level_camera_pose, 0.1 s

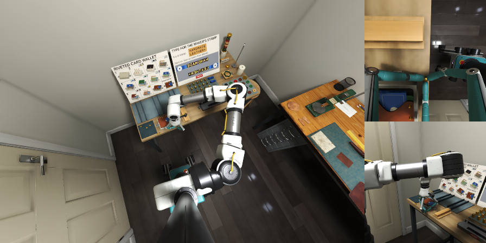R -53 988 329, 0 100 0, -10 0 -99, 8, tips 0 -10 168, 9 6 168, -9 6 168. Camera 967, 0 93 36, 100 0 0
R487747332500600500490500401008t500500500i500500500m500500500

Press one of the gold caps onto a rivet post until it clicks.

R487747332500600500490500401000t500503498i496497497m504498497
